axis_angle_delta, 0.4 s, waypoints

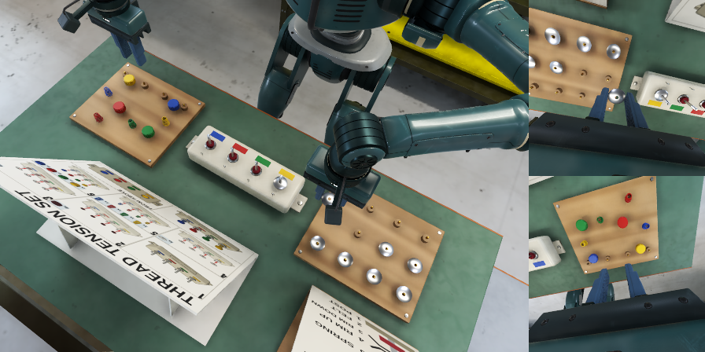R 404 -292 149, 0 0 -100, 1 -100 0, 30. L 452 214 106, -1 1 -100, 1 -100 -1, 29. Base. Camera 733 225 706, -38 -21 -90, -53 85 3

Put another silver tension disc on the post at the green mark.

right position: 0.0 0.0 0.0
left position: 0.0 -13.7 0.0; rotation: -0.98 -0.21 0.00 0.4; gripper: 2.1
base: 0.0 0.0 0.0
